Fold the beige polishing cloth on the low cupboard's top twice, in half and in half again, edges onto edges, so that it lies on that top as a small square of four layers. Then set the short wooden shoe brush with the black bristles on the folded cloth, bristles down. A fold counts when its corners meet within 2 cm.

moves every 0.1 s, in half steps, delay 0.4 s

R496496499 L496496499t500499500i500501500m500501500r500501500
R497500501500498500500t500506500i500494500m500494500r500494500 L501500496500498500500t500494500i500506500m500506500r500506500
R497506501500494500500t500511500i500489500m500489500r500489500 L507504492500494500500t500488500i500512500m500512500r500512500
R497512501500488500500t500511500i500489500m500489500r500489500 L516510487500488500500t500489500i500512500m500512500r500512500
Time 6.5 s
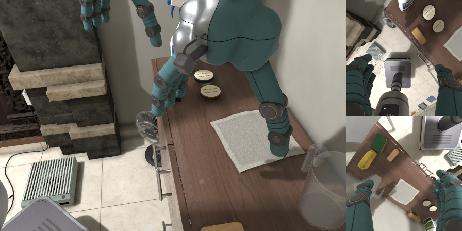C542 R515589352499600500419499559202t500381732i537616735m500616735r463616735e451422306 L457588452500600500581500442202t500620732i537383734m500383734r463383734e370435425

R497514501501484498500t500509499i500489499m500489499r500489499 L522514483500484500500t500491500i500511500m500511500r500511500
R497518503501482498500t500507499i500489499m500489499r500489499 L528518479501482498500t500493500i500511500m500511500r500511500
R497522503500482500500t500506500i500489500m500489500r500489500 L531520476501482498500t500494500i500511500m500511500r500511500
R495526502500482500500t500507500i500488500m500488500r500488500 L535522473503482499500t500494500i500511500m500511500r500511500
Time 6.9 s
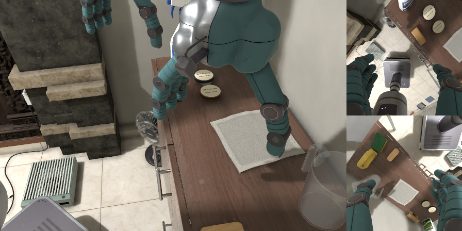C542 R515591352499600499417499556190t500389733i537607735m500607735r463607735e451423306 L459589451500600500583500444189t500610732i537393735m500393735r463393735e372436425

R497530503501482498500t500508500i500487500m500487500r500487500 L536524474503482499500t500493500i500511500m500511500r500511500
R496532505501482498500t500508500i500488500m500488500r500488500 L537522472501482498500t500492500i500511500m500511500r500511500
R496532505500482500500t500509499i500488500m500488500r500488500 L536522474501482498500t500491499i500511500m500511500r500511500
R496532505500482500500t500509499i500488500m500488500r500488500 L535522473501484498500t500491499i500512500m500512500r500512500
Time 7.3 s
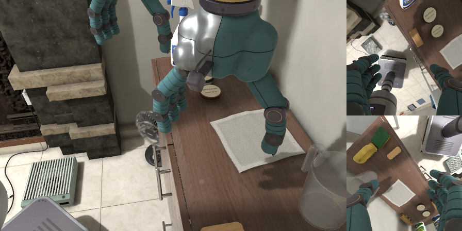C542 R515596353499600499410499544167t500398732i537593734m500593734r463593735e455425307 L466594446500600499590500457166t500602733i537407735m500407735r463407735e378440421

R497532503501482498500t500510500i500488500m500488500r500488500 L535524473501484498500t500490499i500512500m500512500r500512500
R498532506501482498500t500511500i500488500m500488500r500488500 L536524474501482498500t500490500i500512500m500512500r500512500
R501532509501482498500t500512500i500488500m500488500r500488500 L535524473501482498500t500489500i500512500m500512500r500512500
R504530510501482498500t500512500i500488500m500488500r500488500 L536522474501482496500t500489500i500512500m500512500r500512500e533536483
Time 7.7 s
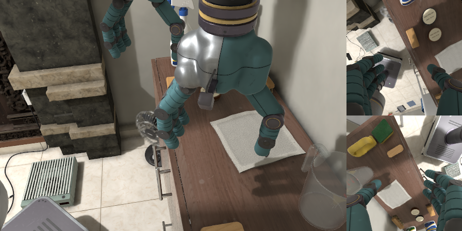C542 R514604354499600499405499531141t500408732i537577734m500577734r463577734e460429309 L475600440499600500595501470143t500592732i537421735m500421735r463421735e387446416

R504528510501482498500t500512500i500488500m500488500r500488500 L536522474501482496500t500488500i500512500m500512500r500512500e533536477
R507528514501482498500t500511500i500488500m500488500r500488500 L535522473501482498500t500489500i500512500m500512500r500512500e539538462
R509528515500482500500t500512500i500488500m500488500r500488500 L535524473501482498500t500489500i500512500m500512500r500512500e543542453
R511526515500482500500t500512500i500488500m500488500r500488500 L538524475501484498500t500488500i500512500m500512500r500512500e542546450
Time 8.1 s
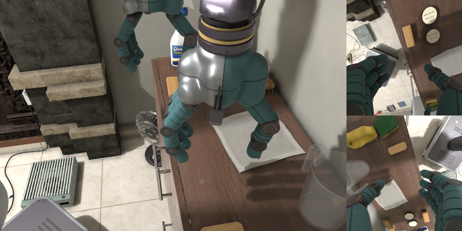C542 R515612355499600499401499517114t500421732i537562734m500562734r463562734e465433311 L483606435499600500599501484116t500580732i537436735m500436735r463436735e395453411

R512524518501482498500t500512500i500488500m500488500r500488500 L536524474501484498500t500488500i500512500m500512500r500512500e540548449
R513522520501482498500t500512500i500488500m500488500r500488500 L536524474501482496500t500488500i500513500m500513500r500513500e537548450
R516520519501482498500t500512500i500488500m500488500r500488500 L536524474501482496500t500488500i500513500m500513500r500513500e535550451
R518518520501482498500t500512500i500489500m500489500r500489500 L536524476503482499500t500488500i500512500m500512500r500512500e534558453
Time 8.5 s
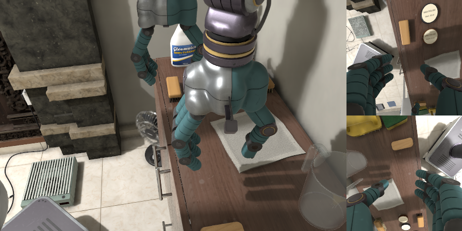C542 R517619358499600499400499503085t500434732i537548735m500548735r463548735e471439313 L492612429499600500600501498088t500567732i537451735m500451735r463451735e403460403

R520516521501482498500t500512500i500495500m500495500r500495500 L536524476503482499500t500488500i500506500m500506500r500506500e531560454
R519516523501482498500t500512500i500497500m500497500r500497500 L536526476501482496500t500488500i500504500m500504500r500504500e529560456
R521514523501482498500t500512500 L535526477501482496500t500487500e527564459
R517514522501484498500t500512500 L536526476501484496500t500487500e527568466
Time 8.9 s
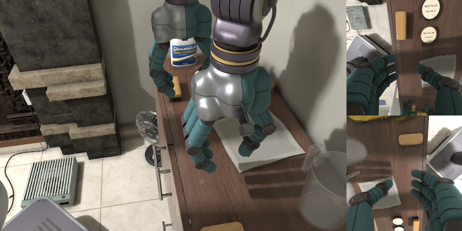C542 R521625362499600499401499489056t500448732i537533735m500533735r463533735e476445316 L500618423499600499599501512058t500553732i537467735m500467735r463467735e410470392

R518512520501488498500t500504498i500496499m500496499r500496499 L535528477501488498500t500496499i500503499m500503499r500503499e524576467
R516512519503492499500t500516494i500490497m500490497r500490497 L535526477501494498500t500485495i500509497m500509497r500509497e521580463
R515510517t500501500i500499500m500499500r500499500 L532526479t500496500i500499500m500499500r500499500e517580468
R512510513t500511497i500497499m500497499r500497499 L528524479t500490497i500503499m500503499r500503499e513574477
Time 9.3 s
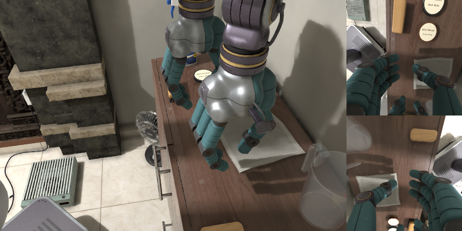C542 R526629367499600499403499476040t500461732i537529735m500529735r463529735e481451318 L508623418499600500597501524041t500541732i537472735m500472735r463472735e416482383

R508506512t500496503i500505502m500505502r500505502 L524520484t500502502i500495501m500495501r500495501e510570485
R507502509t500497502i500504501m500504501r500504501 L518514488i500497501m500497501r500497501e508560490
R506502507 L513508490e505548493
R500500504501500498500 L507504494e501532496
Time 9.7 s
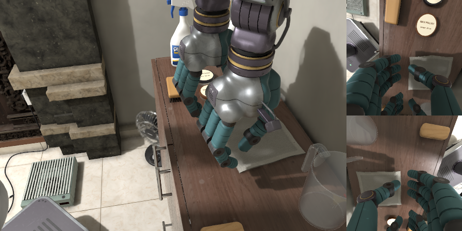C542 R530633371499600500405499470024t500472730i537523733m500523733r463523733e484456319 L517630413499600500595501530025t500528730i537476734m500476734r463476734e421497376

hold
hold
R498496499
hold
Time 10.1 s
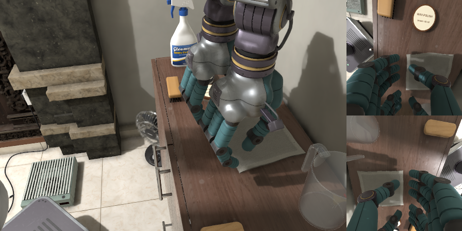C542 R532634373499600500405499470029t500470731i537527734m500527734r463527734e486459321 L521634410499600500596501530028t500529731i537473734m500473734r463473734e422509372

R498496499 L498496499
R496492500
hold
hold
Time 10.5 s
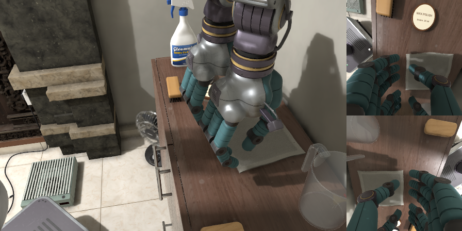C542 R532634373500600500405500470030t500470731i537527734m500527734r463527734e486459321 L521634410500600500596500530029t500530732i537473735m500473735r463473735e423509372

hold
hold
R507510503 L506510502501498498500e503540510
R519526507499500497500 L515524506501498496500e505570509
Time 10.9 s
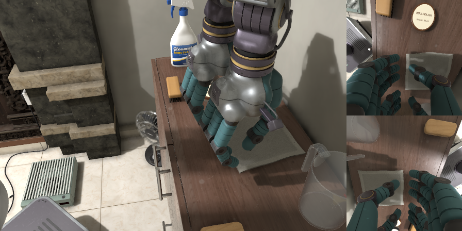C542 R532634373500600500405500470030t500470731i537527734m500527734r463527734e485458321 L521634410500600500596500529029t500530732i537473735m500473735r463473735e423509372

R522536509500498496500e516530515 L520536508501498496500e504588512
R521534511e521540517 L522534509500498494500e501590513
R514526508 L513528505e497580512
R507522503 L504524500e494560509
R502518501 L499520497
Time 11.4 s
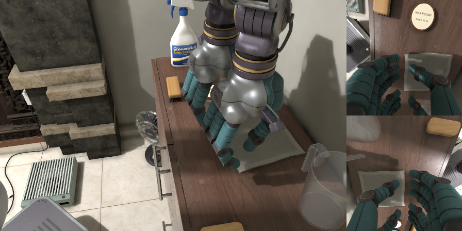C542 R534637374500600500405500470030t500470731i537528734m500528734r463528734e487461323 L523637411500600500595499531029t500530732i537473735m500473735r463473735e423515372

R498516499 L498516499
R496508499 L496508500500500496500
hold
hold
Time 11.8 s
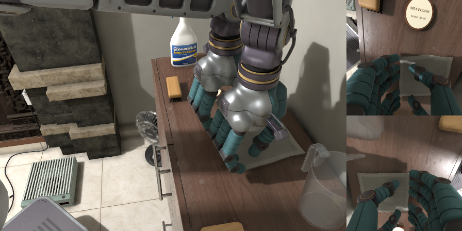C542 R538644376501600500405501469030t500470731i537528734m500528734r463528734e490468325 L527643412502600500595498531029t500530732i537473735m500473735r463473735e423530373

hold
hold
hold
L494494500
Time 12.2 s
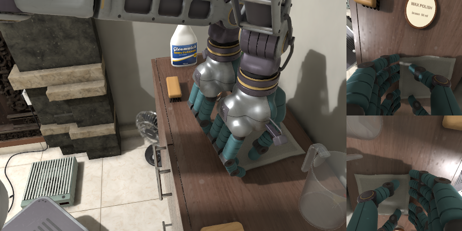C542 R539647376501600500405501469030t500470731i537528734m500528734r463528734e491470326 L527647411504600500595496531029t500530732i537473735m500473735r463473735e423531371

L491492501
hold
hold
hold
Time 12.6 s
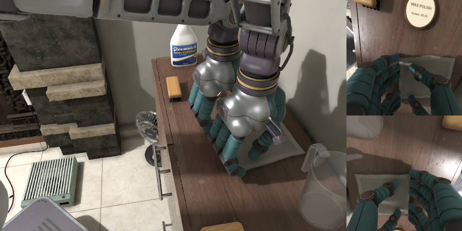C542 R539647376502600500405502469030t500470731i537528734m500528734r463528734e491469326 L527647412504600500595496531029t500530732i537473735m500473735r463473735e423531371

R497498501
L496498499
R496500499
R496500499 L494500500
R498502499 L494500500
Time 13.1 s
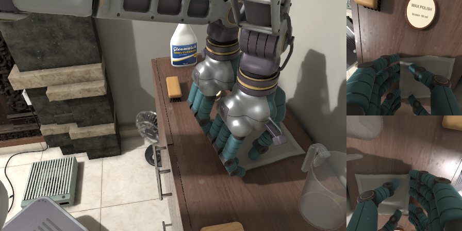C542 R539647376502600500405502469030t500470731i537528734m500528734r463528734e491469326 L527647412504600500595496531029t500530732i537473735m500473735r463473735e423530370

R497500501 L496500500
L496498500
L496498500
R498496499
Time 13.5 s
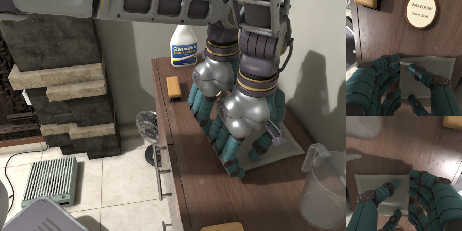C542 R538648376502600500405502469030t500470731i537528734m500528734r463528734e491470326 L527647412504600500595496531029t500530732i537473735m500473735r463473735e423531371

Lt500501500
Lt500501501
hold
R496498499 L494498498t500502501
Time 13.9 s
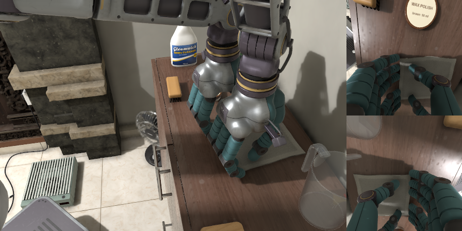C542 R538648376502600500405502469030t500470731i537528734m500528734r463528734e491470327 L527648412504600500595496531029t500530732i537473735m500473735r463473735e423531371

R496500499
R498502499 L496500499
L496500500i500499500
hold
Rt500499501
Lm500499500
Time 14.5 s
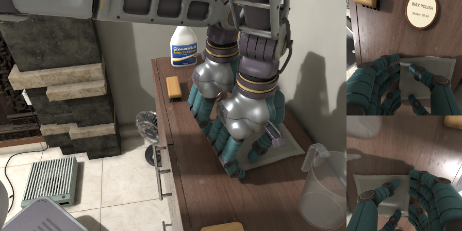C542 R538649376502600500405502469030t500470731i537528734m500528734r463528734e492471327 L527648412504600500595496531029t500530732i537473734m500473735r463473735e423531371

Lt500502500
Rt500504500i500495500m500496500r500496500 Lt500495500i500504500m500505500r500505500
Lm500505500
R496500499t500504500m500495500r500496500 Li500505500m500505500r500505500
Rt500504500i500495500m500495500r500496500 Lt500495500i500505500m500505500r500505500
Rt500504500m500495500r500496500 Lt500495500i500505500m500505500r500505500
Rt500504500i500495500m500495500r500496500 Lt500495500i500505500m500505500r500505500
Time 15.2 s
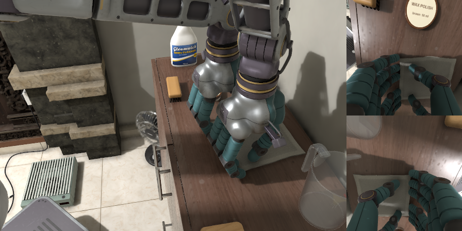C542 R539649376502600500405502469028t500471732i537527734m500527734r463527734e492471327 L527648412504600500595496531028t500530732i537473734m500473734r463473735e423531371

Rt500504500i500495500m500495500r500496500 Lt500495500i500505500m500505500r500505500
Rt500504500i500495500m500495500r500496500 Lt500495500i500505500m500505500r500505500
Rt500504500i500495500m500495500r500496500 L492502499t500495500i500505500m500505500r500505500
Rt500504500i500495500m500495500r500496500 Lt500495500i500505500m500505500r500505500
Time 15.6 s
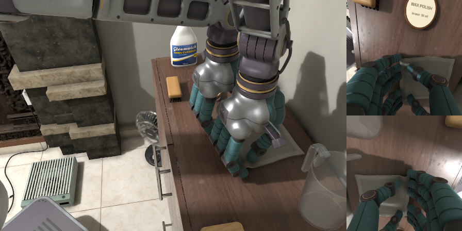C542 R539649376502600500405502469018t500475732i537520734m500521734r463522734e492471327 L527648412505600501595496531016t500524732i537479734m500480735r463480735e423531371

Rt500504500i500495500m500495500r500496500 Lt500499500i500505500m500505500r500505500
R496502500t500504500i500495500m500495500r500496500 L494500500t500501500i500505500m500505500r500506500
Rt500499500i500495500m500495500r500495500 Li500505500m500506500r500506500
Rt500499500i500495500m500494499r500495500 Li500505500m500507499
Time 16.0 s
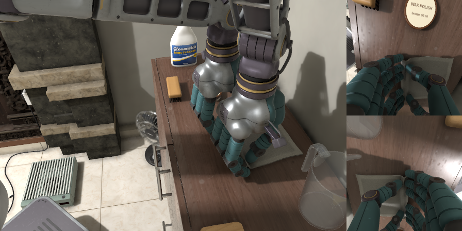C542 R539649376502600500405502469007t500479732i537514735m500514735r463516734e492471327 L527648412505600501595495531004t500519732i537486735m500486735r463487735e423531371

R494500498i500496500m500498499r500495500 Lt500497499i500501499m500503498r500501499
Rr500495500 L494502498t500493498i500501499m500504498r500502499
Rt500501500m500497499r500500499 Lt500490496i500502498m500506497r500503498
Rt500505498i500498499m500495498r500499499 L494500500t500490496i500503499r500504498
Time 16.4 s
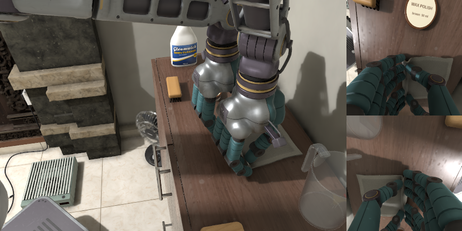C542 R539649376502600500405502469003t500480732i537508735m500511736r463511734e492471327 L527648412504600501595496531001t500519732i537492735m500490736r463493735e423531371

Rt500508497i500497498m500493498r500498499 L494500500
Rt500509497i500496498r500497499
Lt500491497r500501500
hold
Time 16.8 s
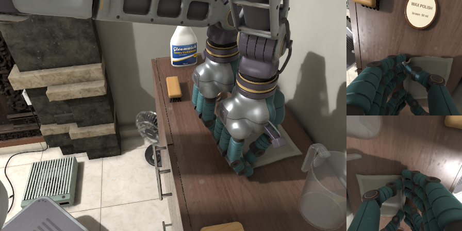C542 R539649376502600500405502469003t500480732i537505735m500511735r463507734e492471327 L527648412504600501595496531000t500518732i537494734m500490735r463495734e423531371

hold
R496502499m500492497
hold
R494500498 L494502500
hold
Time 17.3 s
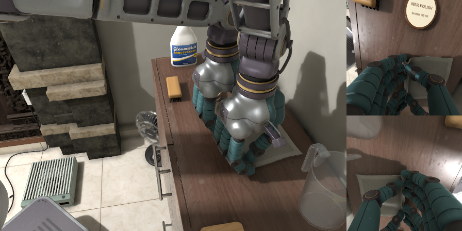C542 R539649376502600500405502469002t500481732i537501733m500511735r463506733e492471327 L527648412504600500595496531000t500517732i537496733m500489735r463497733e423531371

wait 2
R481484494 L481484494501500503500
R463470489 L464470488500502504500
R446464485 L445462480500502504500
R435468480499500502500 L432466477500500504500
R427480477 L427478477e490472425
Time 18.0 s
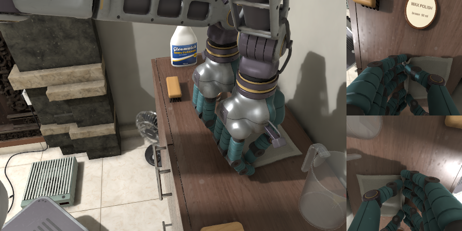C542 R539649376502600500405502469002t500481732i537501733m500511735r463505733e492471327 L527648412504600501595496531000t500517732i537496733m500489735r463497733e423531371

R431488479 L439488480500500504500
R456494486499500504500 L465494490t500492497
R484496498
hold
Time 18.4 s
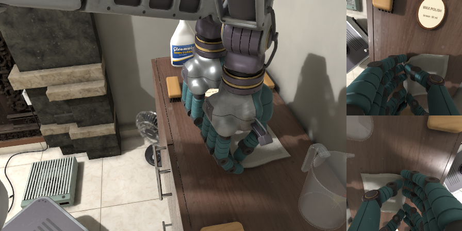C542 R529643373502600500405502469002t500481732i537501733m500511735r463505733e487462326 L517643408503600500595497531000t500516731i537496733m500488736r463497733e422521355

hold
hold
R496494499 L494494498
R496494499
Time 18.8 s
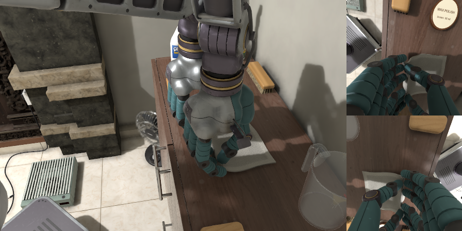C542 R519642370502600500405502469002t500481732i537501733m500511735r463505733e484457326 L509641406502600500595498531000t500516731i537496733m500488736r463497733e420517346

R496494499
hold
hold
hold
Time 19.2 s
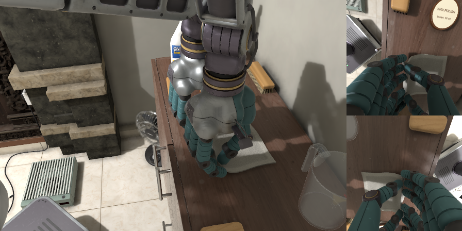C542 R519642370500600500405500469002t500481732i537501733m500511735r463505733e485458325 L509641406501600500595499530000t500516731i537496733m500488736r463497733e420518347

Le503498514
Le505482524
Le506476528
L497494501e504468532
R496496500 Le505474535
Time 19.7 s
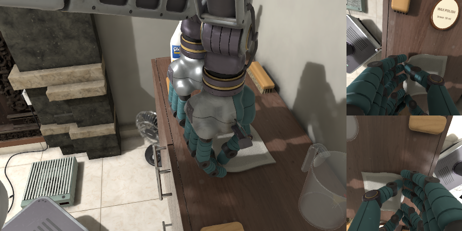C542 R519642370500600500405500469002t500481732i537501733m500511735r463505733e484457325 L509642406501600500595499530000t500516731i537496733m500488736r463497733e420518347

L498494499500500500500e504472538
Le503474540
R491496496 L491492496e501474529
R475494492 L475490492
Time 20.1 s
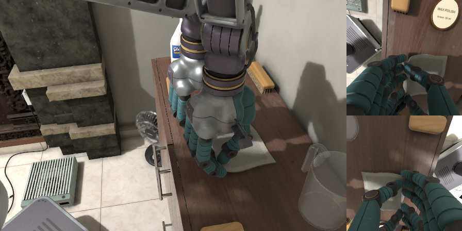C542 R519642370500600500405500469002t500481732i537501733m500511735r463505733e485457325 L509642406501600500595499530000t500516731i537496733m500488736r463497733e420511351

R462492487 L461490489
R456492486 L457488485e495468491
R458492487 L458488485501500503500e494464504
R461492489 L463490489e495472507
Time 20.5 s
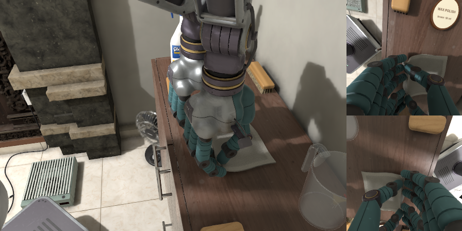C542 R519642370500600500405500469002t500481732i537501733m500511735r463505733e484457325 L509642406501600500595499530000t500516731i537496733m500488736r463497733e420503356

R471494491 L471492492e497484503
R484496496499500502500 Le501502503
L496496499
hold
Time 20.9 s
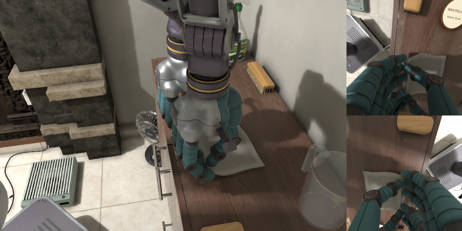C542 R512641367501600500405501469002t500481732i537501733m500511735r463505733e481453327 L502640403501600500595499531000t500516731i537496733m500488736r463497733e418493354

hold
hold
hold
R497498501 L498494499
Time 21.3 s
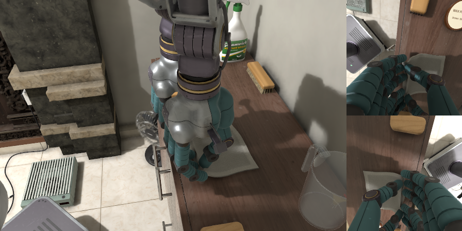C542 R507641366501600500405500469002t500481732i537501733m500511735r463505733e480451327 L497640402500600501595500530000t500516731i537496733m500488736r463497733e417490353

hold
R497498501
hold
hold
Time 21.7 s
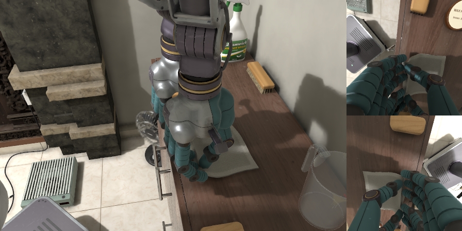C542 R507641366500600500405500469002t500481732i537501733m500511735r463505733e480452327 L497640402500600501595500530000t500516731i537496733m500488736r463497733e417490353

R513488505501500498500 L511488504
R530478510 L527480509499498497500
R542474515501500498500 L538476513
R544476514501500498500 L541478516499500497500
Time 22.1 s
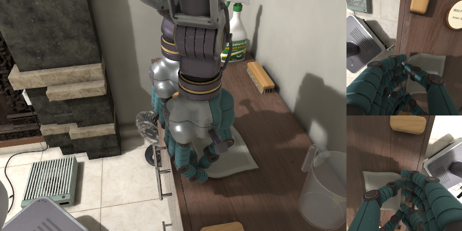C542 R507641366500600500405500469002t500481732i537501733m500511735r463505733e481452327 L498640402500600501595500531000t500516731i537496733m500488736r463497733e417490353

R545480516 L544482518
R546486519500500500500 L544488518500500500500
R546496519499500502500 L546500519499500502500
R546508521501500503500 L544510520
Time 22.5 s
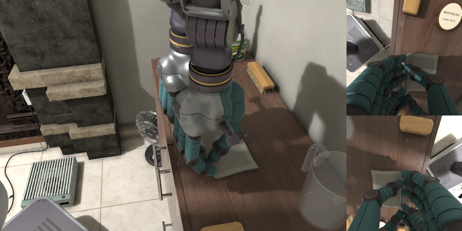C542 R514637369501600500405501469002t500481732i537501733m500511735r463505733e481452325 L504636404500600500595500531000t500516731i537496733m500488736r463497733e418492356

R543520517501500503500 L538520518498500499500e513582553
R535524514 L534524516e509596536
R522520509500500500500e516526504 L521524511499500497500e505594524
R513512505e509516510 L512516503499500497500e501570513
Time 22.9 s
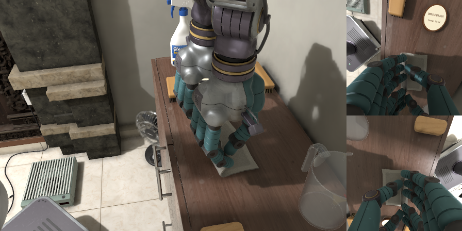C542 R525636372499600499405499469002t500481732i537501733m500511735r463505733e484456323 L514635408498600500595502531000t500516731i537496733m500488736r463497733e421501365

R506510502e512524507 L505510504e499560508
R507508503 L505508509500498496500e499568508
R506508502 L504510501501500498500e494564510
R501504503 L500508494e497544514
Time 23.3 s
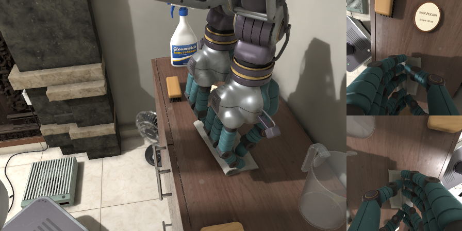C542 R532641375497600499405497469002t500481732i537501733m500511735r463505733e489464324 L521640411496600499595504531000t500516731i537496733m500488736r463498733e423519373

Le496520509
L494496498499500497500
L496494500
R496498499500500500500
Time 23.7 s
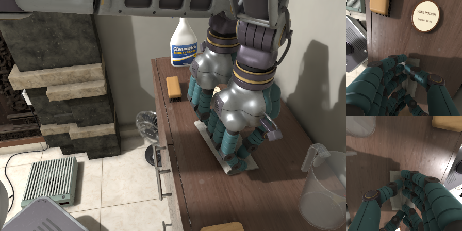C542 R533644376497600499405497469002t500481732i537501733m500511735r463505733e490468324 L523643412496600499595504531000t500516731i537496733m500488736r463498733e423531373

Rm500493497
R498496499t500504498i500507501m500498498r500505501 Lt500498499i500494501m500503498r500494501
Rt500497500i500517502m500508499r500514502 Lt500506500i500485502m500494499r500484502
Rt500492500i500522501m500513499r500518501 Lt500511500i500481501m500488498r500479501
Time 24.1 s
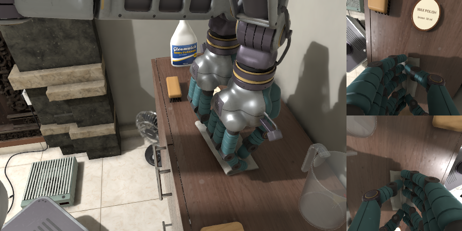C542 R533644376497600500405497469002t500481732i537501733m500511735r463505733e490467325 L523643411497600499595503531000t500516731i537496733m500488736r463498733e422532372

Rt500491501i500517501m500513500r500514501 Lt500512501i500485501m500488499
Rm500508500r500508500 Lt500507501m500492500
Rm500503500
Rt500499500 Lt500501500
